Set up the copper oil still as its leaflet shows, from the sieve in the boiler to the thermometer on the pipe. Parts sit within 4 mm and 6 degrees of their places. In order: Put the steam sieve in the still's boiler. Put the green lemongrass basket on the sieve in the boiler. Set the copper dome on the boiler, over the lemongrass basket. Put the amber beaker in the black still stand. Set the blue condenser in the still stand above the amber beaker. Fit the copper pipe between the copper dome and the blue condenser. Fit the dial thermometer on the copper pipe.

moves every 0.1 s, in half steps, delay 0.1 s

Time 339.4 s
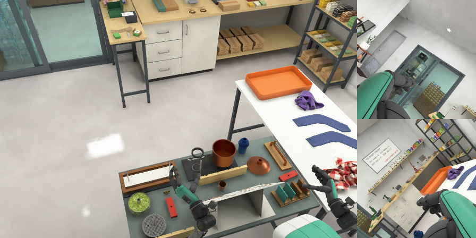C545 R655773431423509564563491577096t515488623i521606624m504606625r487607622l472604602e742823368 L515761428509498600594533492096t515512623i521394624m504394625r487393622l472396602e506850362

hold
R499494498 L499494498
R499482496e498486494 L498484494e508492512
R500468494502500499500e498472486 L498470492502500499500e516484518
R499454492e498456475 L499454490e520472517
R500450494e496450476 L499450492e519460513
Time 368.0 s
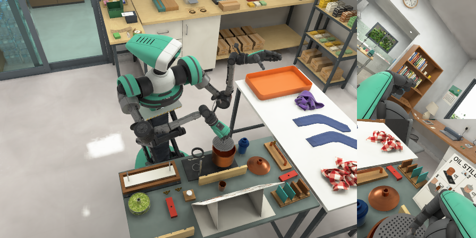C545 R574801517518596523577500436001t515533624i516555626m506545563r490543556l478542551e465777503 L631716574553498415420533449096t515512623i521394624m504394625r487393622l472396602e583811606

R504514505
R501506502
hold
R500500500
hold
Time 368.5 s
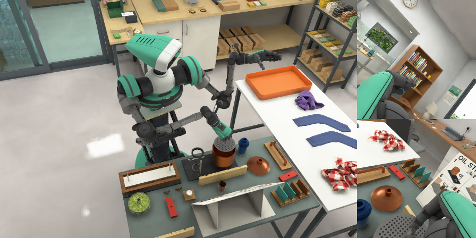C545 R575803518519596523577500436001t515533624i516555626m506545563r490543556l478542551e466779504 L631716574553498415420533449096t515512623i521394624m504394625r487393622l472396602e583811606

hold
R499504498
R501508496
R500510494
R503512495
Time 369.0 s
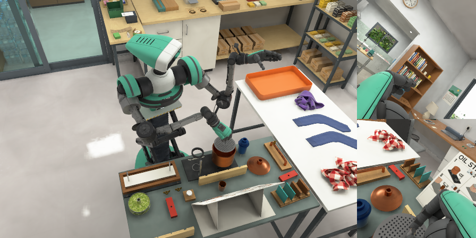C545 R575805517519596523577500436001t515533624i516555626m506545563r490543556l478542551e465780504 L631716574553498415420533449096t515512623i521394624m504394625r487393622l472396602e583811606

R501520496
R500528500
R498528501
R499524503
R500522500
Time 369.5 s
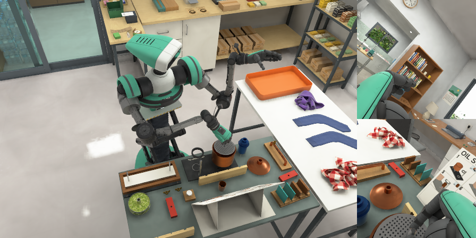C545 R575811517519596523577500436001t515533624i516555626m506545563r490543556l478542551e465782504 L631716574553498415420533449096t515512623i521394624m504394625r487393622l472396602e583811606

R500522500
R500532500
R500546500t503514496i502488496
R499560498503500501500
R499564498
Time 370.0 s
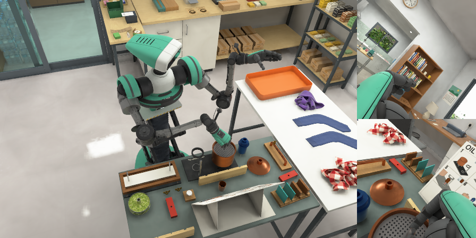C545 R575818517519596522577500436001t515533624i516555626m506545563r490543556l478542551e464785505 L631716574553498415420533449096t515512623i521394624m504394625r487393622l472396602e583811606

R499554498
R498540501
R498524501
R498516501
R500508500
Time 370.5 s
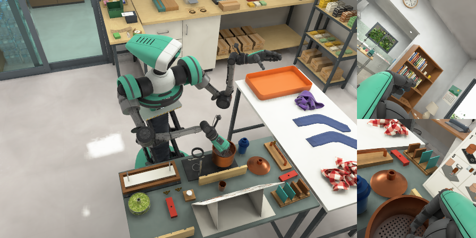C545 R575831517518595524577501436001t516534624i516556626m506545563r490543556l478542551e463790506 L631716574553498415420533449096t515512623i521394624m504394625r487393622l472396602e583811606

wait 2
R500500500t501510497i502490496
R500498500t500503499i500497499
R498496501t500499500i500501500
R497492499t500499500i500501500
R497484497t500499500i500502500
